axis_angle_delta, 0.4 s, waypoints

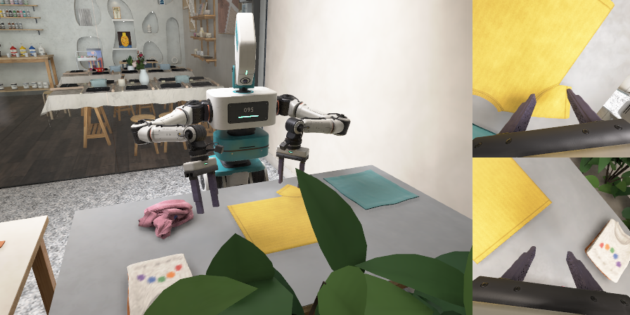R 576 -303 901, 36 6 -93, 61 -77 19, 76. L 412 102 853, 0 0 -100, -73 -68 0, 76. Base. Camera 1497 -502 1478, -88 29 -38, 31 95 0

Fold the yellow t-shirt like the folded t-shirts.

right position: -4.4 4.2 -2.0; rotation: -0.21 0.35 0.91 16.6; gripper: 6.3
left position: -2.2 1.4 -0.5; rotation: 0.03 -0.01 -1.00 12.9; gripper: 6.3
base: 0.0 0.0 0.0
